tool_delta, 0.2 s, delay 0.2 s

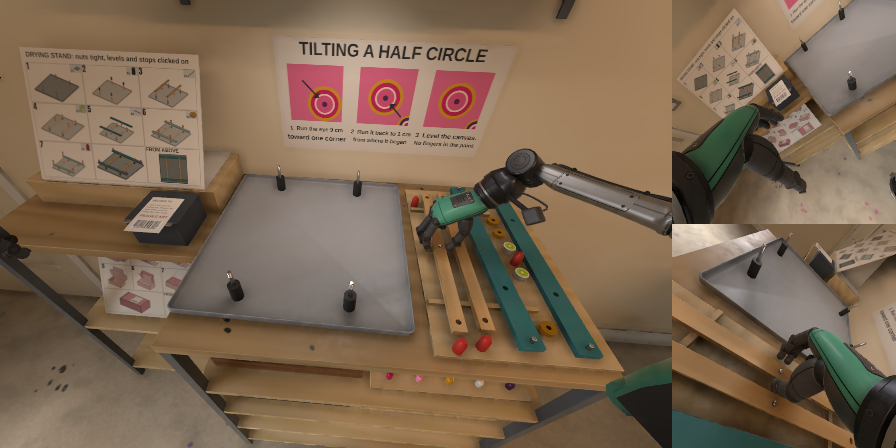R 241 453 426, 0 100 0, -100 0 8, 32, tips 15 23 124, 24 70 125, 6 70 125, -10 40 66, -21 39 60. L -405 273 178, 1 100 0, -11 0 -99, 96, tips 15 12 123, 21 -106 124, 4 -106 125, -13 -107 122, -28 -104 102. Base. Head -15 38. Camera 491, 2 68 73, 100 -2 0

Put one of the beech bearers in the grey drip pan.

R500499505500500500483t501510498i500496500m500495499r500500499l500500499 L500500500 E499500
